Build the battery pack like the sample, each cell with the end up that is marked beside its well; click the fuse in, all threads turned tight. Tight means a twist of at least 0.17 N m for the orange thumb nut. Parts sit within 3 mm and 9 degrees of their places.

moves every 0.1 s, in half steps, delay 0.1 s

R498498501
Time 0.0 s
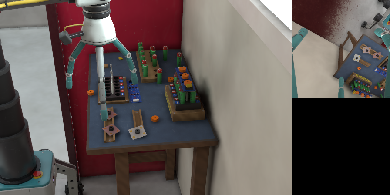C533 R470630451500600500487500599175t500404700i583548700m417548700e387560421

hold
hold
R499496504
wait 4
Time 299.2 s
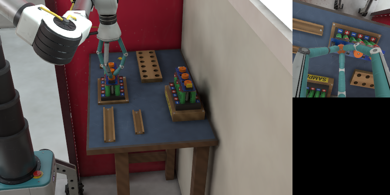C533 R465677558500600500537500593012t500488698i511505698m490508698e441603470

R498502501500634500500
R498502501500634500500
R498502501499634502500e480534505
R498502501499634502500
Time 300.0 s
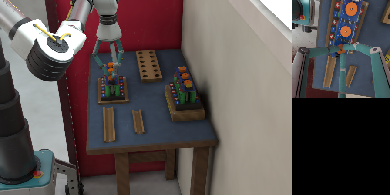C533 R465677558500600501594500466013t500488697i513501698m492511698e434616472

R498502501500556500500
R498502501500548500500e491510502
R498502501500546500500
R498502501498544499500
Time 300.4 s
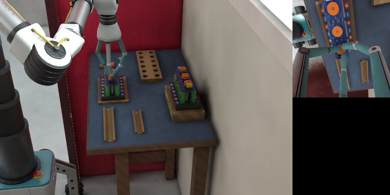C533 R465677558500600501579500438013t500489697i513499698m494512698e433618473

R498498501500488500500
hold
hold
hold
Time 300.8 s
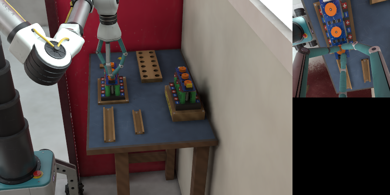C533 R465677558500600501582500442012t500488697i512500698m492511698e433618473

hold
R498498501500492500500t500507497i486498495m510488495
R496498501498480499500t500501499i494502498m502493498
R496498501498448499500t500493502i503508501m493498501
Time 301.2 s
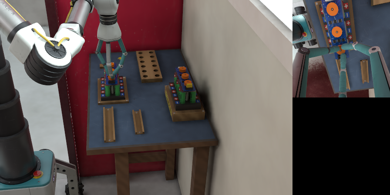C533 R465677558500600501584500446012t500488697i512500698m492510698e433617473

R496498501498416499500t500490502i507510502m489501502
R496498501500392500500t500489502i508510502m488502502
R497496503500384500500t500495501i505505501m494502501
R497496503500382500500t500499500i501501500m499501500
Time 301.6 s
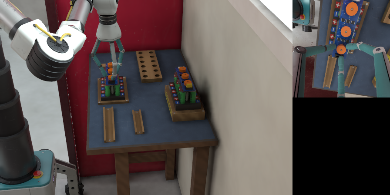C533 R465677558500600500600500499033t500477699i519511699m480511700e436613472

R498498501500380500500t500501500m501500500
R498498501500380500500e520460489
R499498502500386500500
R498498501500420500500
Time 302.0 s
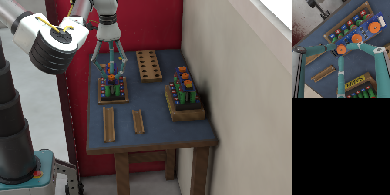C533 R465677558500600500577500564032t500478699i519511699m481511699e439607470

hold
R498502501
R498506501
R498506501
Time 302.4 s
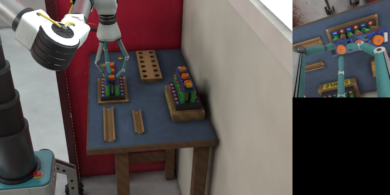C533 R465677558500600500564500577032t500478699i519511699m481511699e440605470

hold
R498500501
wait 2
Rt500505500i496498500m504498500
hold
